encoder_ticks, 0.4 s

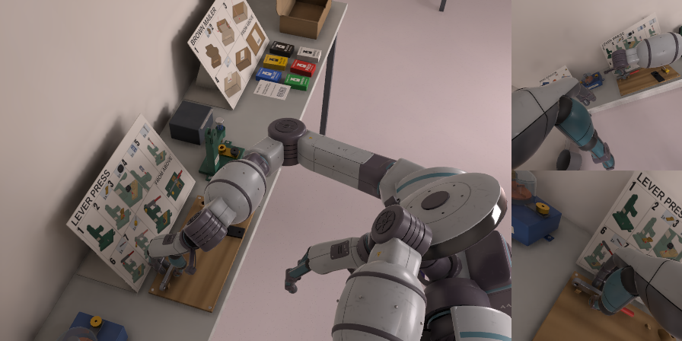R joints 112 39 -72 109 45 -96 78, 797 -111 32, 0 -1 -100, 96 -28 1, 19, tips 21 38 153, 30 78 154, 6 77 154. L joints 161 45 -63 141 110 -107 99, 391 88 346, 0 0 -100, -100 0 0, 119, tips 21 14 152, 30 -130 154, 6 -130 154. Torso joints 279. Base. Camera 497 734 1460, 4 -65 -76, -100 -6 -1
3322,2490,1224,3293,2557,953,2936,19,21,38,153,30,78,154,6,77,154,3883,2562,1332,3657,3297,833,3173,119,21,14,152,30,-130,154,6,-130,154,279,0,0,2048

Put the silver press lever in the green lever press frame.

3322,2490,1224,3292,2557,953,2936,5,22,45,153,30,71,154,6,69,154,3883,2562,1332,3657,3297,833,3173,119,21,14,152,30,-130,154,6,-130,154,279,0,0,2048
